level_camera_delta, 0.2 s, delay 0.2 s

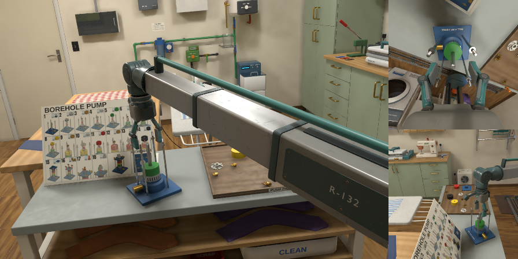R -185 401 1002, 0 100 0, 84 0 54, 67. Camera 581, -3 35 94, 100 8 0

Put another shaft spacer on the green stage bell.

R577457531500500500500
